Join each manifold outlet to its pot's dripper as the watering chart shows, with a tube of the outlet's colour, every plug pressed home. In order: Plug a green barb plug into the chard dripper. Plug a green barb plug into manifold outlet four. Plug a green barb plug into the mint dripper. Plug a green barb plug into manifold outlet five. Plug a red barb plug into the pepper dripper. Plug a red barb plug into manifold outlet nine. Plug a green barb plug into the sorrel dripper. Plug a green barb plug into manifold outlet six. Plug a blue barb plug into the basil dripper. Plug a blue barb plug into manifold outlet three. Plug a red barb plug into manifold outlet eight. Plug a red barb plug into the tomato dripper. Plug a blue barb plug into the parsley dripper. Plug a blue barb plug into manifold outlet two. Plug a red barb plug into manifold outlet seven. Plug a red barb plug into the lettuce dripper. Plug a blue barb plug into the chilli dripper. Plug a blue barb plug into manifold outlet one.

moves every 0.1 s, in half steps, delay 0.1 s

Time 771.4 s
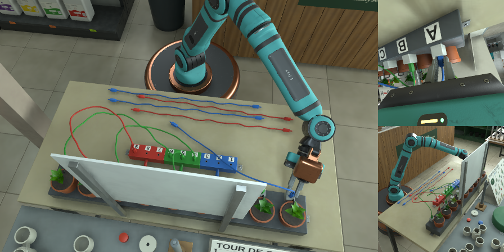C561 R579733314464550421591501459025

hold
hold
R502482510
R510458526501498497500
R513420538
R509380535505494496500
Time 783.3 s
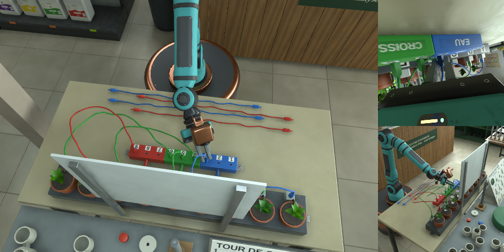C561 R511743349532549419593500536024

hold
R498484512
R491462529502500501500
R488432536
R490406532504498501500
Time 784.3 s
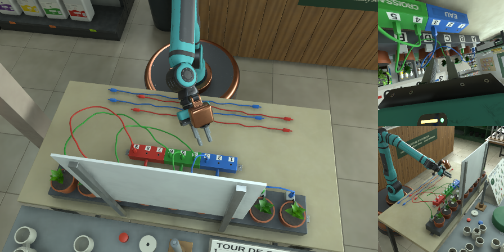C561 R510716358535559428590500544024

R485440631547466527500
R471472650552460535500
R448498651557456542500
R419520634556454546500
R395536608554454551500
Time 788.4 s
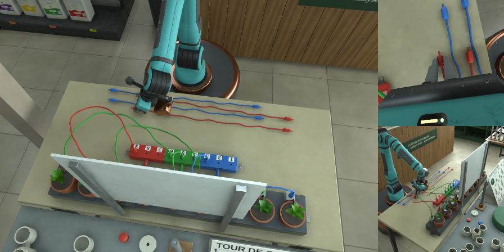C561 R440747412454588509520500598014

R535378511482544449500
R551390473477550442500
R557410439473552442500
R555426427467552442500
R550438420461552446500
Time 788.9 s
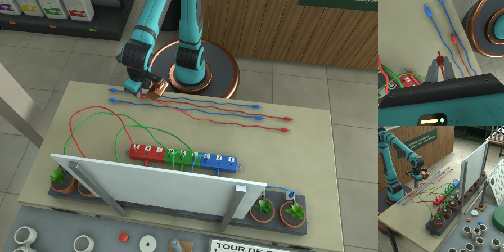C561 R449723409493600504552501586014

R540446416456554448500
R531458410453554453500
R522468406448554455500
R513480403446554461500
R506488398441554464500
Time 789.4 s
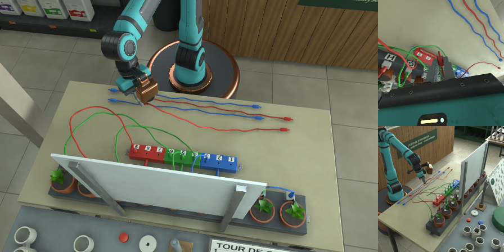C561 R456714390523591467581500558014

R498502394438554471500
R493514391436552474500
R492536400442548483500
R492556414449542488500
R495580438462534494500
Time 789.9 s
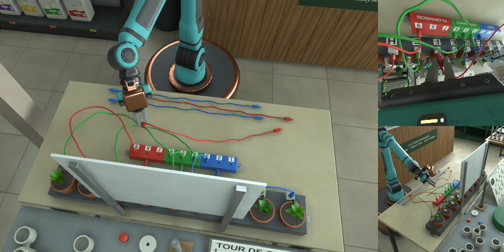C561 R456716367519562424597500524014

R494596460476524497500
R498598477488512498500
R500588486
R501560492
R500530498
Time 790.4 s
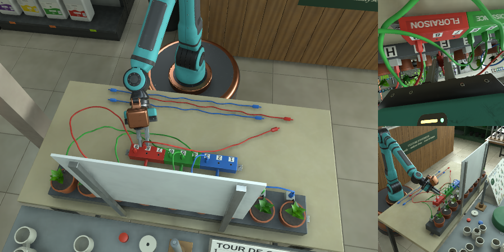C561 R455736359510550414599500511014

R500510500
hold
hold
hold
hold
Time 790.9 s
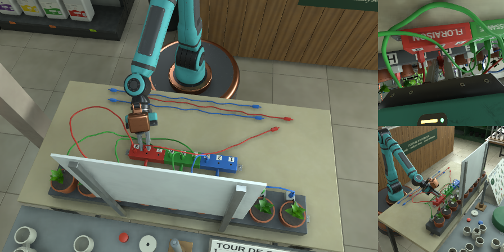C561 R455738358510550414599500511014

hold
R502496502
hold
hold
hold
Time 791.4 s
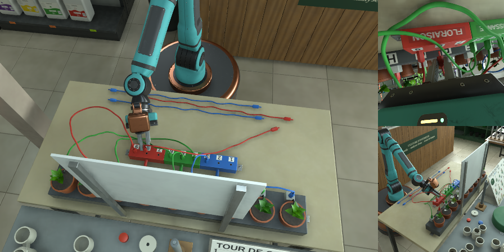C561 R455738358510550414599500511014

hold
hold
R502498500
R504502500
R504506500
R502510500
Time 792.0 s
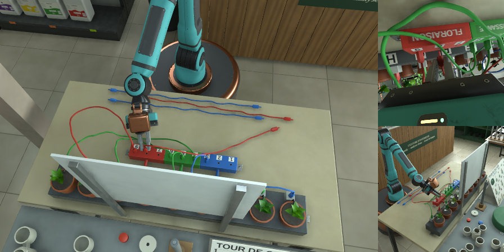C561 R455739358510550414599500511014

R502510500
R500512502
R502512502
R502514502
R502516502
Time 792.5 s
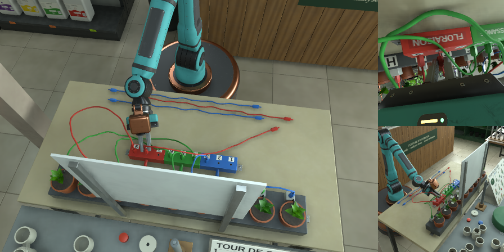C561 R455741358510550414599500511014

R502518502
R502518502
R502520502
R502524500
R502522500
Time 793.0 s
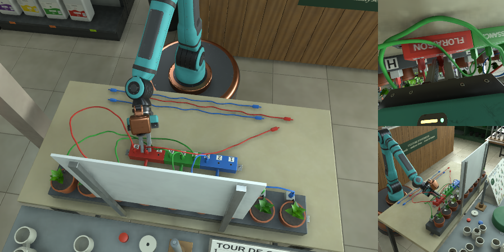C561 R455743358510549413599500511014

R502520502
R502516500
R502510500
R502506500
R502502502
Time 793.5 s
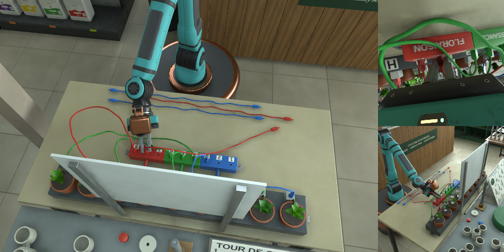C561 R455743358510549413599500511014

R502500502
hold
hold
R502500502502500500510
hold
hold
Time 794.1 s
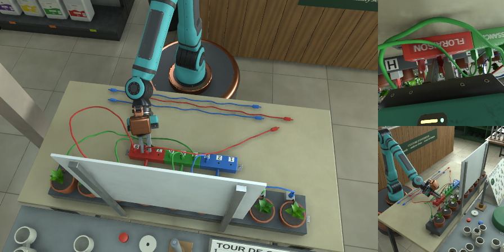C561 R455743358510550414599500511014

hold
R502500502500500500500
hold
R502494504
R500470518
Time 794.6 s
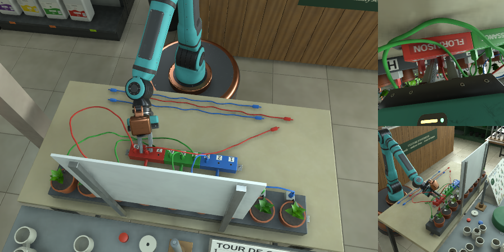C561 R455743358510550414599500511024

R498440536
R496406538504500500500
R499388528508500501500
R502386516514500502500
R504394519520500502500
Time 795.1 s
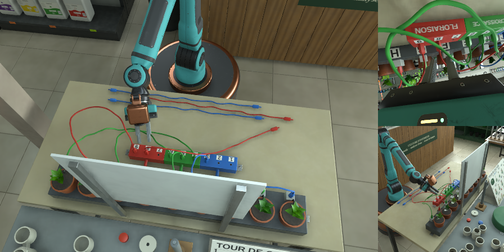C561 R455728364510552415599500511024

R503404543528500503500
R504414573538500504500
R513436614550500506500
R526462642564502507500
R559492634570508506500
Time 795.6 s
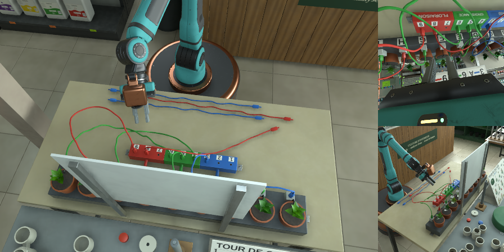C561 R457709378508573432599500512024

R591508601570516506500
R619522554568524503500
R631526522566530501500
R640532503568538496500
R650534497570544491500
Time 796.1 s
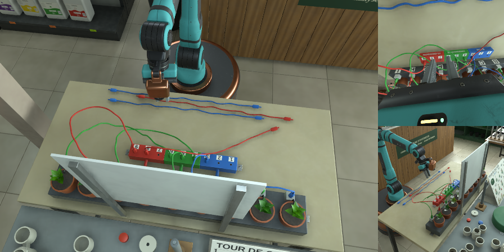C561 R478712394499597475600500495024

R656536498571552484500
R660538498568556480500
R661540503564560475500
R664538506557564470500
R670536508547568468500
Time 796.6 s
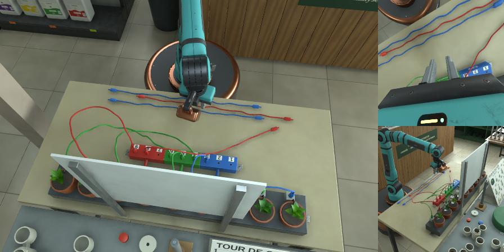C561 R511720393511597523589501455024

R673534510536570470500
R676532512523568477500
R676530515511566485500
R676526515502562491500
R675524514499560494500
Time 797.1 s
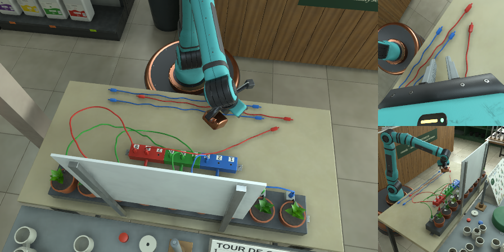C561 R548727395540587528556501417024

R669530503498554496500
R660540489499546497500
R620550469500534496500
R569556451499522496500
R523544454499512496500
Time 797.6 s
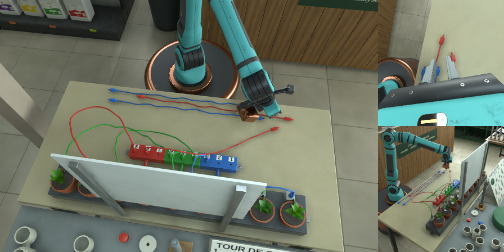C561 R581736393547587513525501403024

R503526470
R500508490
hold
hold
hold
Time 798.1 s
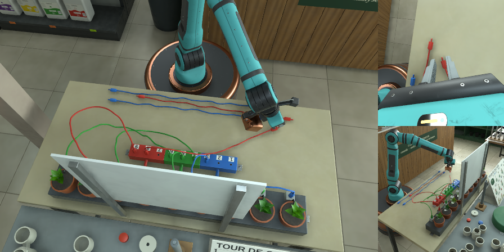C561 R582741388549587511521500402024

hold
hold
hold
R498498502
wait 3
R488522499500488500500
R480546496500480500500
R479564493500480500500
R488562497500488500500
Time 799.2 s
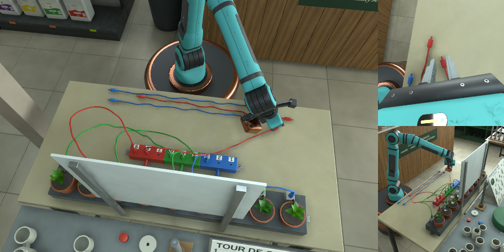C561 R580746387548587514528500404024

R495544503
R499526504
R497510501
R497502501498500499475
hold
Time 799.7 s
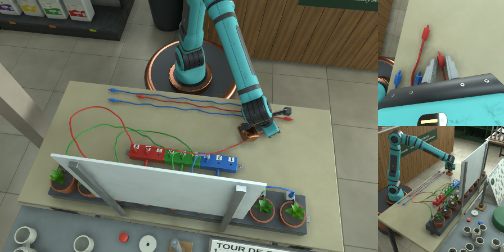C561 R580754387547587516532500405024

hold
hold
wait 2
R494464506499500502500
R485430514498498506500
R457396534495492515500
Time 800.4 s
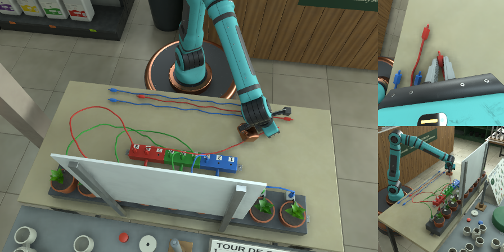C561 R579752387547587516532500405014

R428388552492486525500
R391394540487480531500
R366404516483478539500
R351416484480474544500
R344424466476472548500
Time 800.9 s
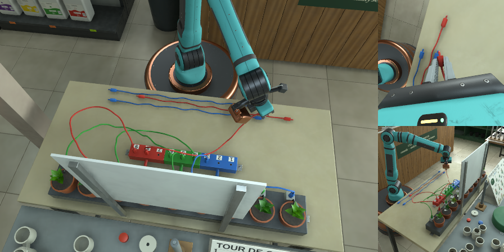C561 R559729393527596512543499410014

R342426459471470553500
R339426456465468554500
R340426457461466556500
R341426456458466554500
R342428449454466553500
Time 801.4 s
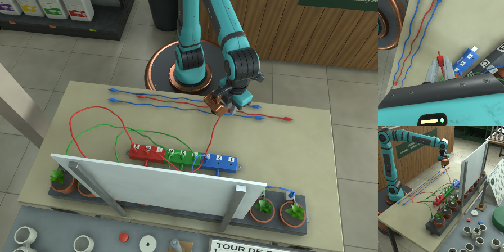C561 R525714384489599490563499423014

R348432437451464550500
R365446410447464546500
R388462380448466544500
R415480352448468538500
R437496340450470533500
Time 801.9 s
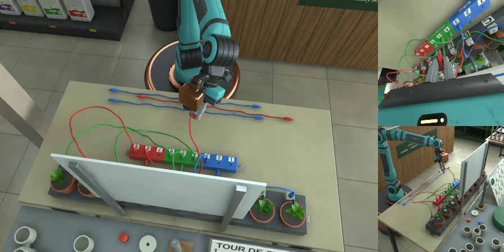C561 R496702365465580451581500442014

R451520340453472527500
R459546351458476524500
R468586383468480516500
R478614419476486510500
R487620455
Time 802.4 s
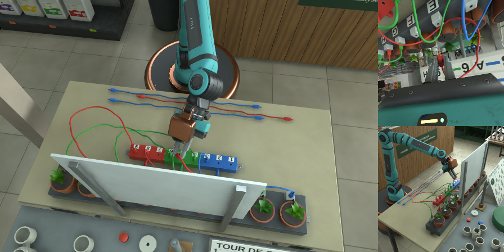C561 R486711334464555424590500457014

R494602477493496503500
R498566490498498501500
R498534496
hold
hold
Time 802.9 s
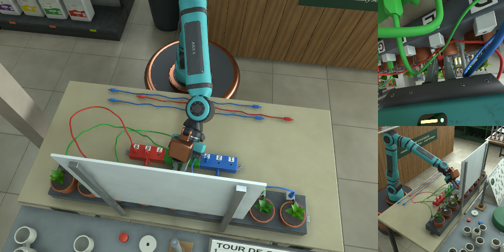C561 R485728329465550421592500460014

hold
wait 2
R501480508
R505464515
R510458528
R513468536
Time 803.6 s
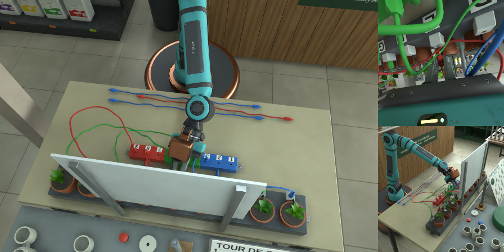C561 R485725330465550421591500460014

R510484528
hold
hold
hold
hold
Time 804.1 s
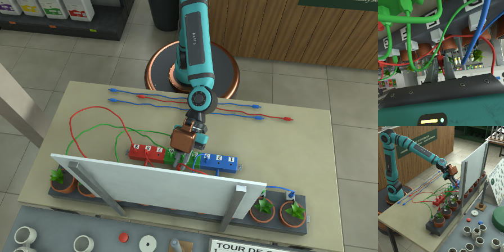C561 R487722334465551421591500460014

hold
R495498489
R491500475
R488510468
R489518474
R493526488
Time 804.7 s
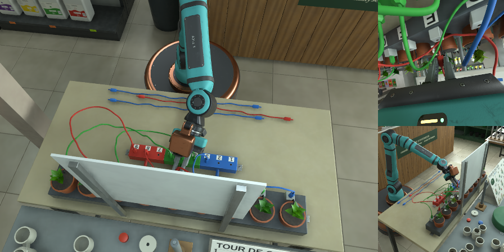C561 R485723330465551421591500460014

R497530497
R499522503
hold
R499500503
hold
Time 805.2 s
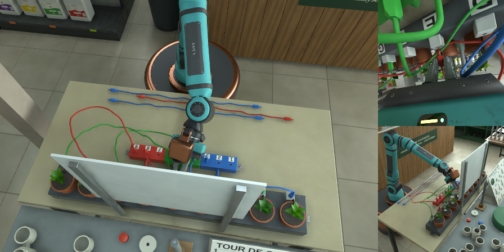C561 R485728329465551421591500460014

hold
R505488511
R510480522
R515476535
R517482538
R516496537
R515508533
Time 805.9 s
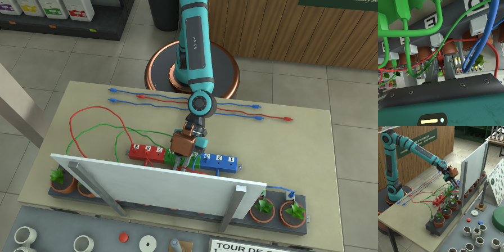C561 R487725334465550421591500460014

R508522523
R502528510
R499524503
hold
hold
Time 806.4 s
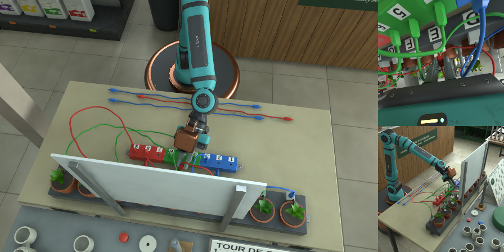C561 R489730338465551421591500460014

hold
hold
R491498491
R485498480
R481498471
R483496471
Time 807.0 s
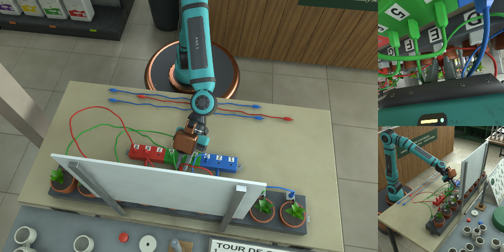C561 R487730335465551421591500460014

R486496469
R489498470
R493498479
hold
R498496501
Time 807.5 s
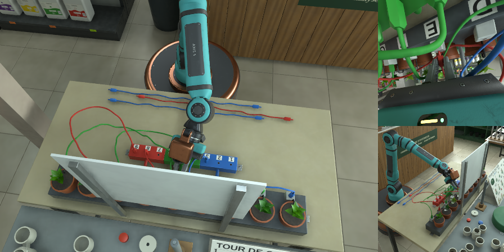C561 R485730329465551421591500460014

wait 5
R498498501
R498502501
R498506501
R499510503
R499512503
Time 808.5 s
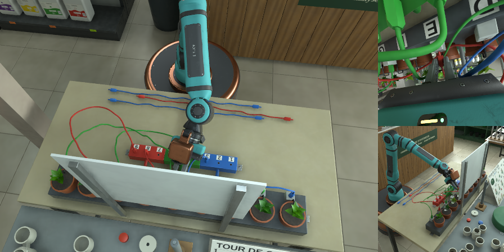C561 R485731329465550421592500460014

R499514503
R499518503
R499518503
R499520503
R499524503
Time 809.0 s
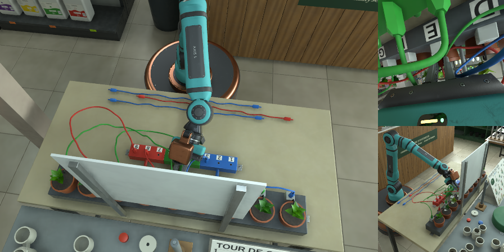C561 R485732329465549420592500460014

R499526503
hold
R499516503
R499510503
R499506503
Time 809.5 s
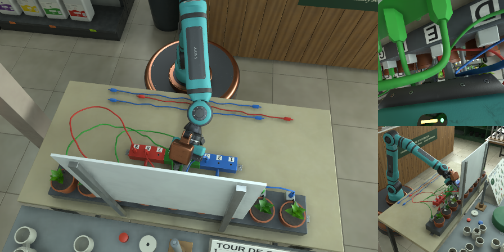C561 R485733329465549420592500460014

R499500503
hold
hold
hold
R499500503500500500510
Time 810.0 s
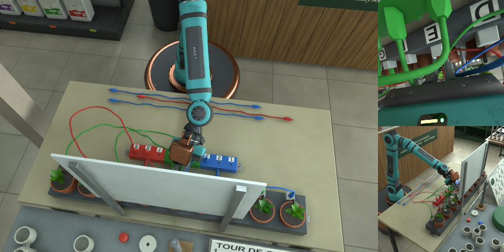C561 R485733329465550421591500460014

hold
hold
R499498503
R502486510
R509460525
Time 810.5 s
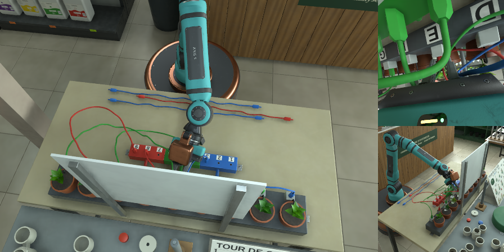C561 R484733329465550421591500460024

R514426537502498499500
R514394536504496498500
R509382525505492498500
R504390515509488496500
R502404516513484495500
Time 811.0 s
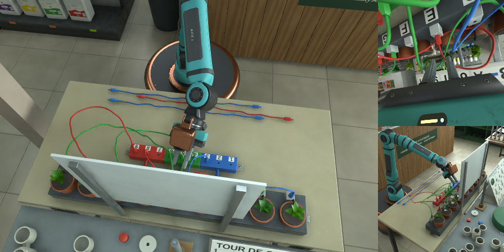C561 R487714335469553421593500463024

R505414528515482494500
R510424545518478496500
R519438570521474495500
R528456592527468494500
R535474613533462493500
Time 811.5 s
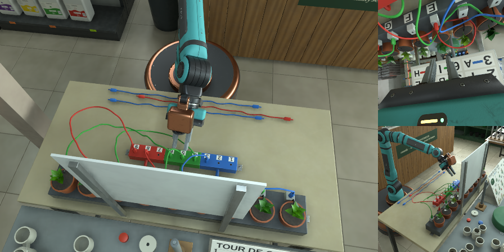C561 R490699346484565426598500480024

R537490629538454496500
R528504646546446499500
R502516650550440502500
R459530640556436506500
R420542621557434512500
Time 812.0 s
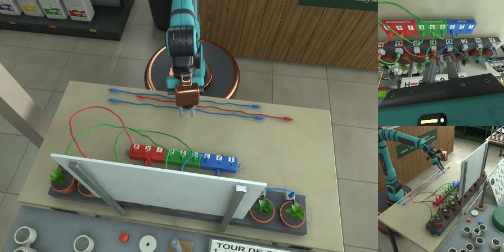C561 R493700376509586450598501520024

R390550600557434520500
R374554589555434525500
R366556584552434531500
R363558586549436536500
R361558590545436541500
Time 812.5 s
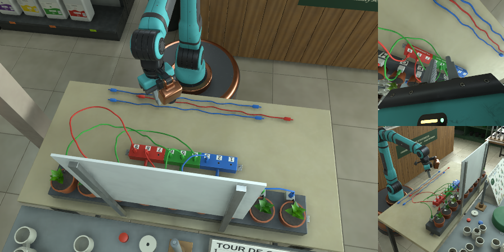C561 R467711395506599492576501565024

R359558592541438544500
R358558594536440546500
R357558593528444546500
R358556593522448545500
R359556588518454543500
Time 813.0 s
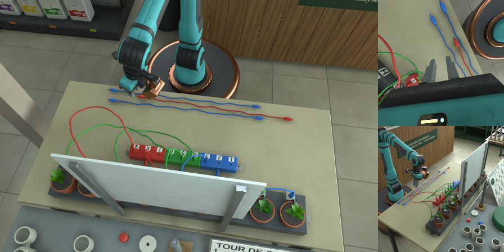C561 R436724415473596511539501592024

R364564578514458538500
R380572558509466533500
R418576527506476523500
R455568500
R482546489501494508500
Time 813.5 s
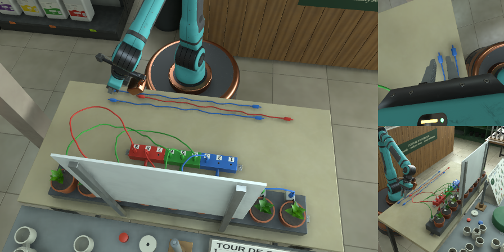C561 R414739425452588508516500599024

R493522493
hold
R500500502
hold
hold
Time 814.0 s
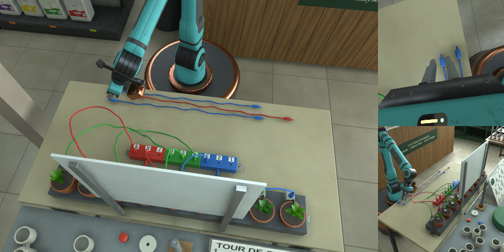C561 R413743424451587508515500599024

hold
hold
hold
R502498502
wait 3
R502520502
R504540499
R504554499
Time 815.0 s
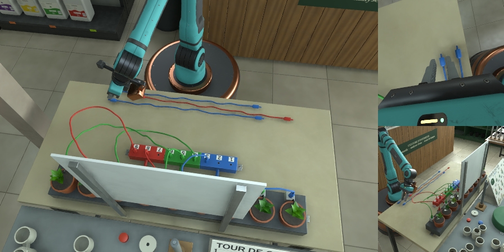C561 R414746424451587508516500599024

R502550500
R502538502
R502524502
R502510502
R502502502500500500475
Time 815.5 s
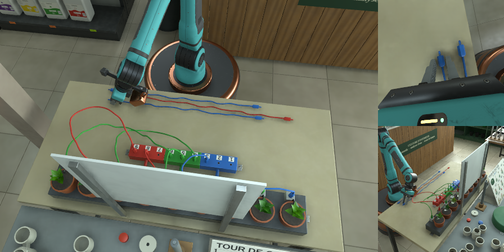C561 R414754424450587508516500599024

hold
hold
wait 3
R501464504500502498500
R503428506499504494500
R514386510496512486500
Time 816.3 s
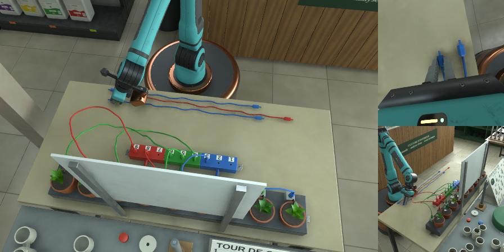C561 R414751424451587508516500599014

R529370505494520477500
R557376477492528467500
R583394441489532459500
R603414411484536455500
R608424398480540452500
